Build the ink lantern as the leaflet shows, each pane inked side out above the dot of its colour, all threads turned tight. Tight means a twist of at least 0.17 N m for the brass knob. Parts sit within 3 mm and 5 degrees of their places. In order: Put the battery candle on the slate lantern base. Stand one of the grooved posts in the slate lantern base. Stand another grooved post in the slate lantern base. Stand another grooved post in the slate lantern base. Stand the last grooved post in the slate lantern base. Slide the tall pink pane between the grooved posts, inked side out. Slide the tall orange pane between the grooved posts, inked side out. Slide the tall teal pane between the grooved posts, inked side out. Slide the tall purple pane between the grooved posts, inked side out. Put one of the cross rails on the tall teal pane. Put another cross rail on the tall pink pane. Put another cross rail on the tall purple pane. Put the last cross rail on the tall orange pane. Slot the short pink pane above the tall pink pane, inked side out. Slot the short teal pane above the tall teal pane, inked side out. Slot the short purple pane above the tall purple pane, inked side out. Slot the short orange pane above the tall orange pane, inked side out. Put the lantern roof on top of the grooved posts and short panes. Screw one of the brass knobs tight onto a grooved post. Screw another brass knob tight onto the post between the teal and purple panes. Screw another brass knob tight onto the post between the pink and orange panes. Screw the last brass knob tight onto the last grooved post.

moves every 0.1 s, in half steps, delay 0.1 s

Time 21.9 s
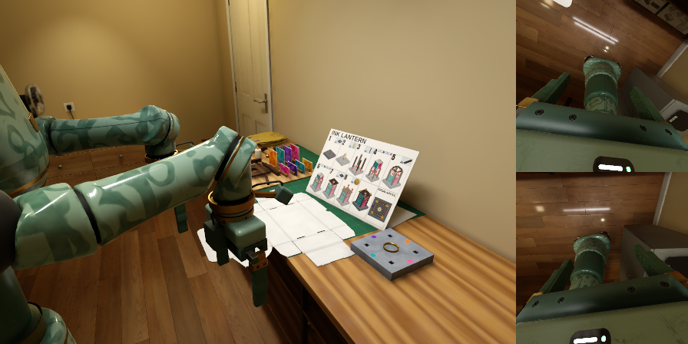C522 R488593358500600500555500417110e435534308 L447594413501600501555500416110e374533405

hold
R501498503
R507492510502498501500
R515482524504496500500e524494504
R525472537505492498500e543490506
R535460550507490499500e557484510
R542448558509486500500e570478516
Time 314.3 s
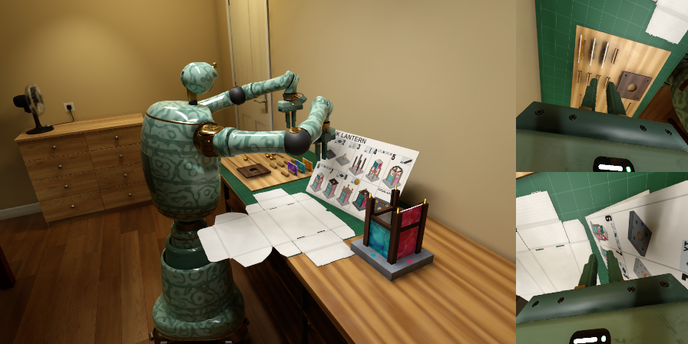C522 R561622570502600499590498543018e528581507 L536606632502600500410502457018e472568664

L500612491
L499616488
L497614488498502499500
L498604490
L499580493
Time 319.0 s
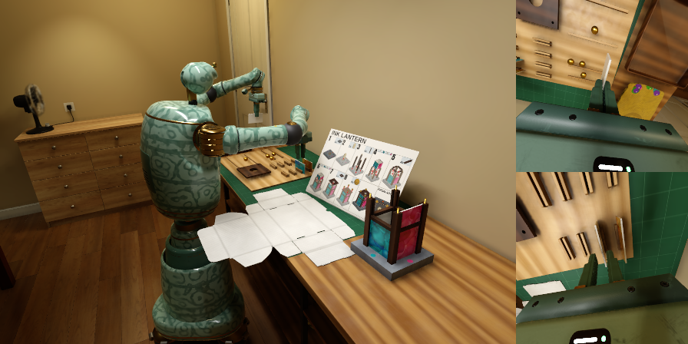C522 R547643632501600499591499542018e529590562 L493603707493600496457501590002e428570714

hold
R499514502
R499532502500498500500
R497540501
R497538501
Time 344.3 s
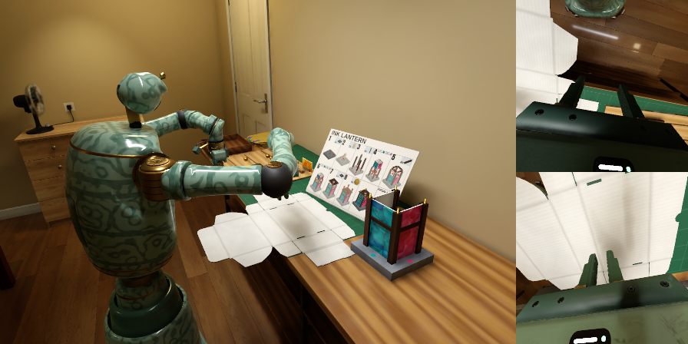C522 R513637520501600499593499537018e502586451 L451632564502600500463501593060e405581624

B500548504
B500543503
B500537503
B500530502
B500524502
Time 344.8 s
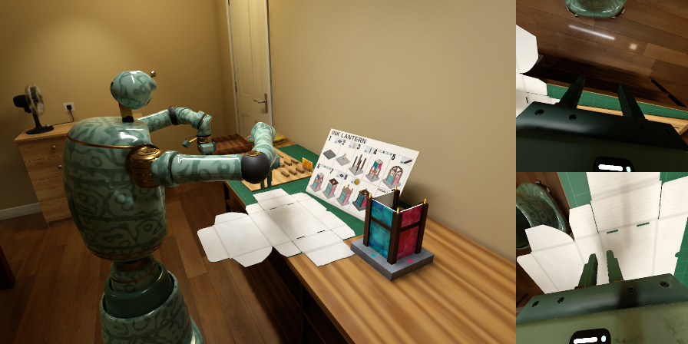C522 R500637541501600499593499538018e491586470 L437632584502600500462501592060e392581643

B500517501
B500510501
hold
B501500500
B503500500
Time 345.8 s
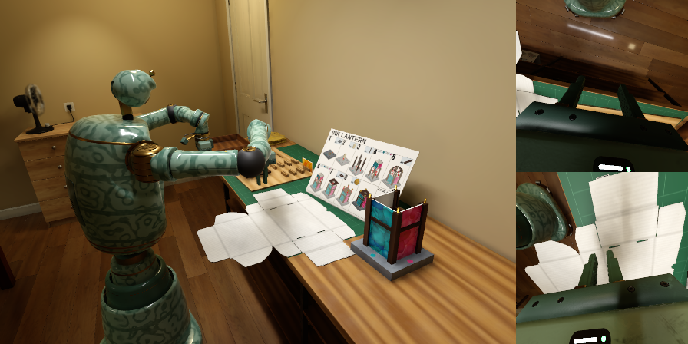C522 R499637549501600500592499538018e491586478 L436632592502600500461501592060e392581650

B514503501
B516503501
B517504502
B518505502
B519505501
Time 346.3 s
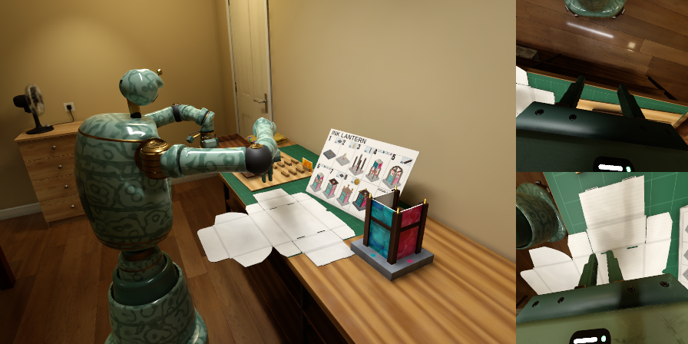C522 R505637557501600500592499539018e497586485 L442632599502600500461501592060e397581657

B521505501
B522505502
B523505502
B524505502
B524505502
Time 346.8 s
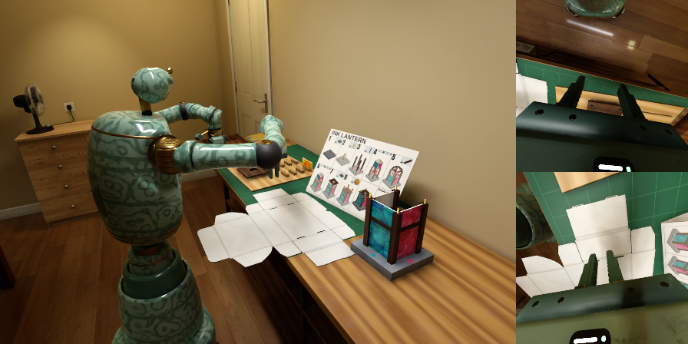C522 R512637566501600500592499539018e506586495 L449632608502600500460501592060e405581666

B524506502
B524506502
B525506502
B525506502
B525506502
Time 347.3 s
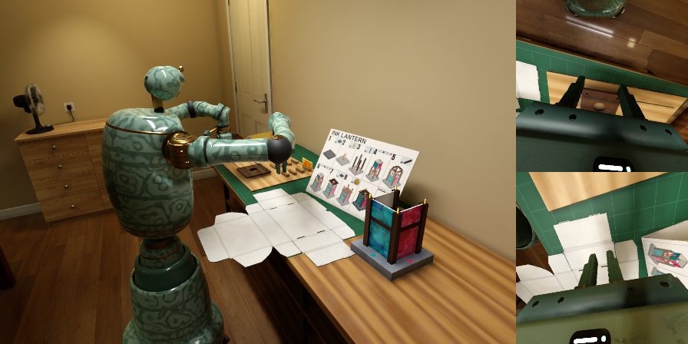C522 R521637577501600500592499540018e515586506 L457632618502600500460501591060e413581676

B525505502
B525505502
B524506502
B523506502
B522505502
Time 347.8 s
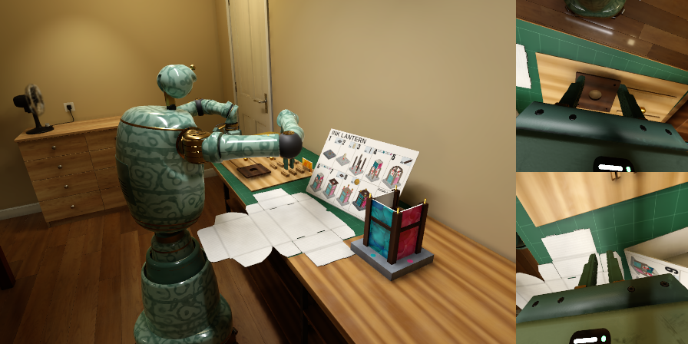C522 R530637587501600500591499541018e524586516 L466632629502600500459501591060e421581686

B521505502
B520505502
B519504502
B518504501
B516504501
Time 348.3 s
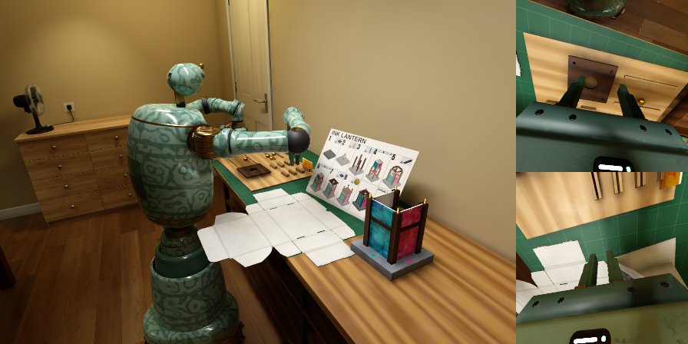C522 R538637598501600500591499541018e532586525 L474632638502600500458501591060e427581694

B515503501
B513503501
B512503501
B510502501
B508502501
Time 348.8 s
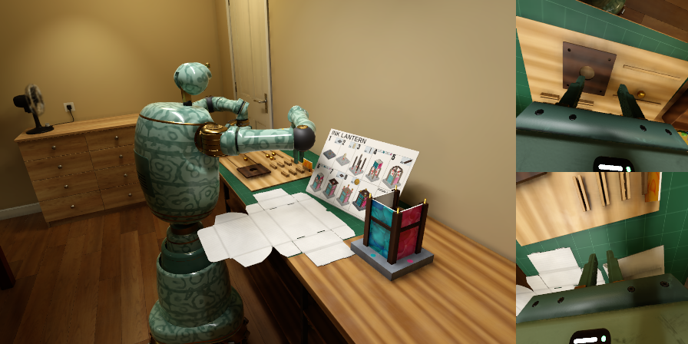C522 R542637603501600500591499542018e537586531 L478632643502600500458501591060e432581700

B506501501
B504501500
B503501500
hold
hold
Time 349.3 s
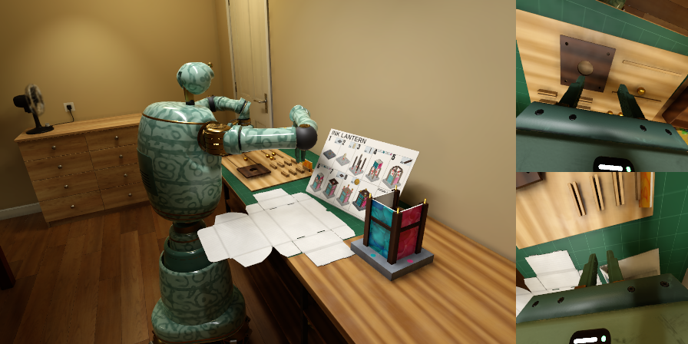C522 R544637605501600500591499542018e538586533 L479632645502600500458501591060e433581701

hold
L504532502
L509564504
L510578502
L510570502
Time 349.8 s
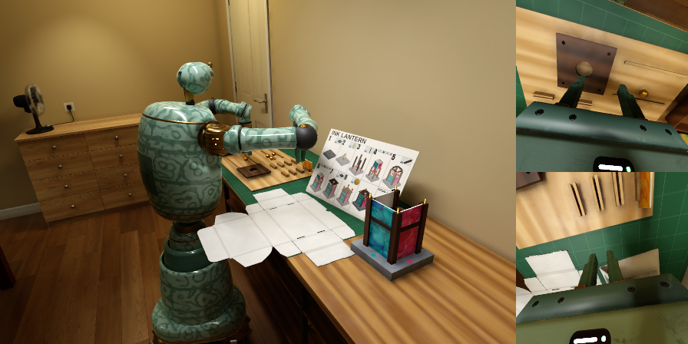C522 R544637605501600500591499542018e538586533 L481643646501600500458501591060e433589701

L506552501498502499500
L504534502
L502516501
L500504500
hold
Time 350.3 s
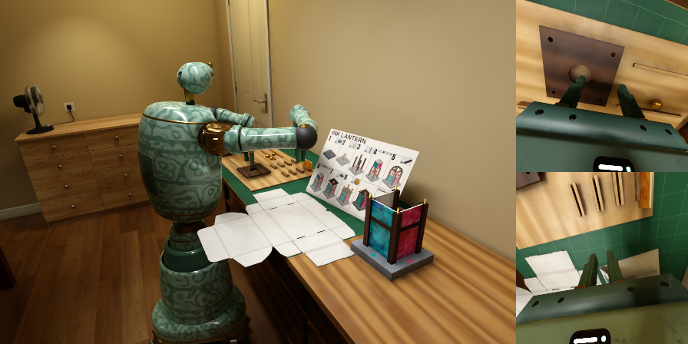C522 R544637605501600500591499542018e538586533 L482651647501600499458501591060e433596701

hold
L498520499
L500540500500498500500
L500542500
L500530500
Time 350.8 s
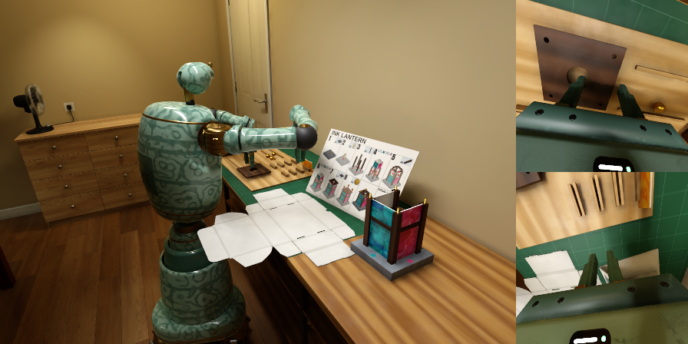C522 R544637605501600500591499542018e538586533 L482657647501600499458501591060e432601700

L498514499
hold
hold
L500500500500500500460
L500500500500500500460
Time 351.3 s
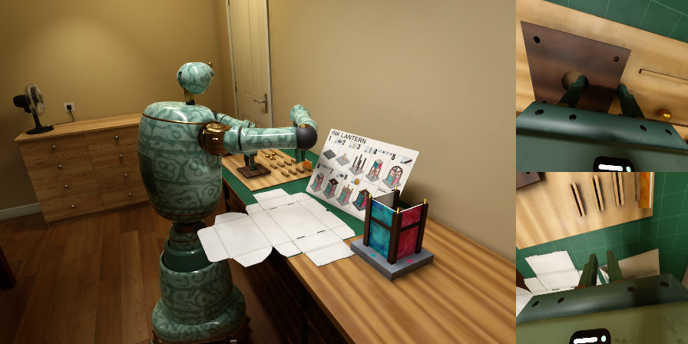C522 R544637605501600500591499542018e538586533 L482660647501600499458501591046e432602700

L499500497500500500460
L498500499500500500490
L500500500500500500490
L500500500500500500490
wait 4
R513504534 L501474513
R528512569 L503446532
R536516592 L505428553
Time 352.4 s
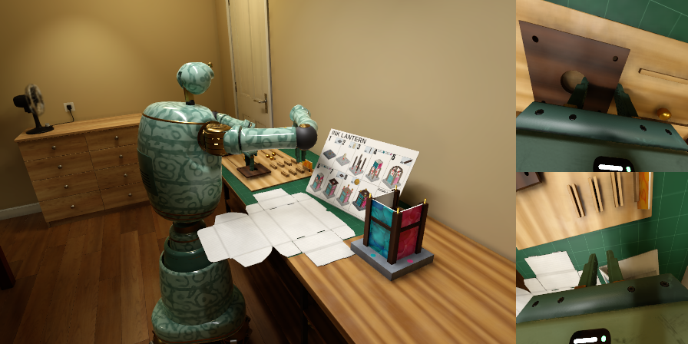C522 R547638612501600499591500542018e538587540 L483654650501600499458501591045e431598701

R538516598 L507422569
R536514592 L506420575
R533512583 L506418579
R525510562 L508420580
R515506540 L508418580499500502500
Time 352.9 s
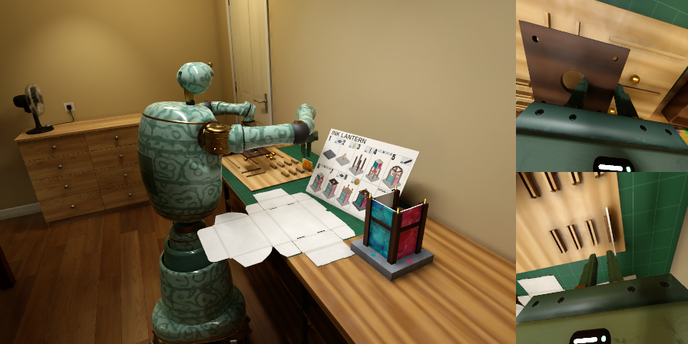C522 R556642634500600499591500542018e533589566 L485633670501600499458501591045e422585707

R507502518 L509418578
R502500505 L509420578
R500500500501500498500 L509426574
L507432569
L504448550
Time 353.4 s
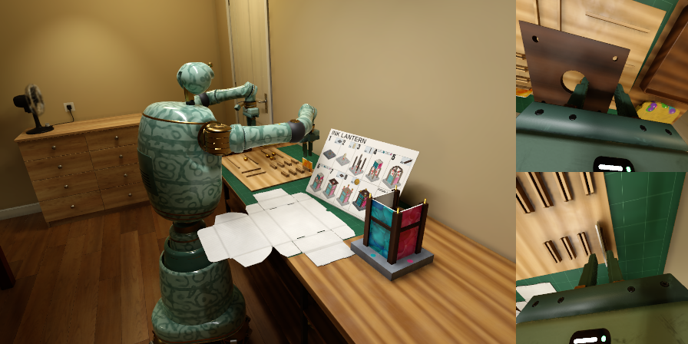C522 R557642636501600499591499542018e532590568 L487615689501600499458502591045e418574708

L503466532
L501484513
hold
L498498499
hold
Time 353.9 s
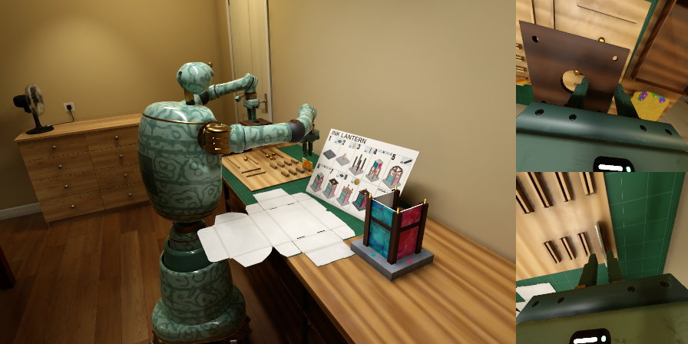C522 R557642637501600499591499542018e532590568 L487609695501600499458501591045e418572708

R498500499
R500514500500498500500
R501532503
R501540503502498501500
R500540500
R499530497
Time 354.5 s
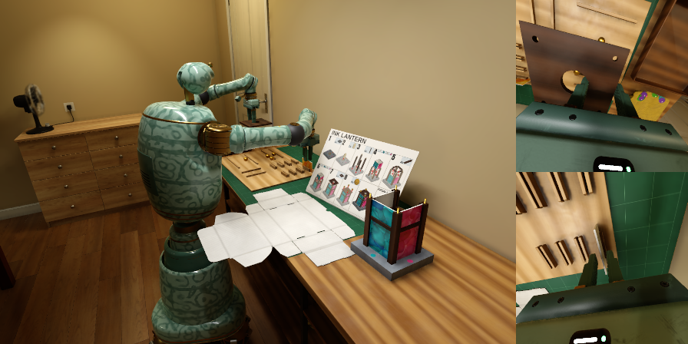C522 R557651637501600500590500543018e532594569 L487609695501600499458501591045e418572708

R498520499
hold
hold
hold
R499500497500500500482
hold
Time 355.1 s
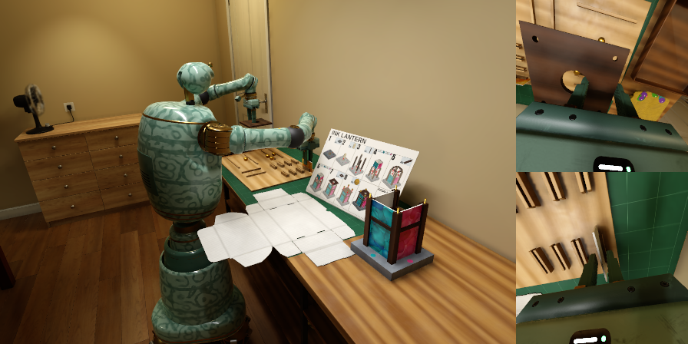C522 R557653637501600500590499543006e531596569 L487609695501600499458501591045e418572708

hold
hold
hold
hold
R497468501500496500500
R497436501500490500500
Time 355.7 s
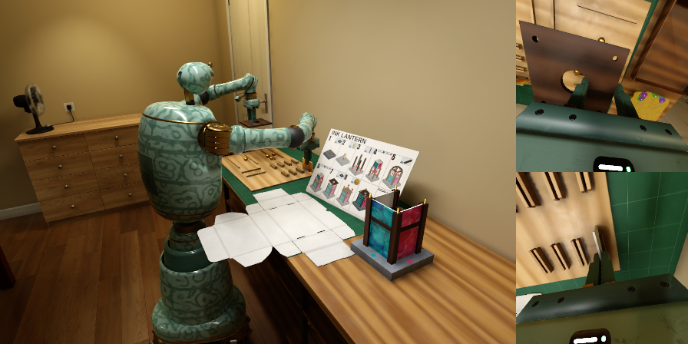C522 R557651637501600500590499544002e532595569 L487609695500600499458501591045e418572708

R493422501500472500500
R488430503498452499500
R484440506497434501500
R481446509497422501500
R479452508497418501500
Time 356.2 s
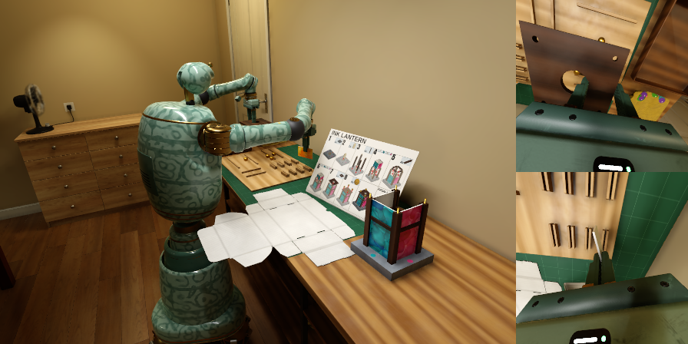C522 R553632639501600499553501585002e532587570 L487609695500600499458501591045e418572708

R478452505498418499500
R478452505498416499500
R479452508497416501500
R479452508497416503500
R479452508497416503500
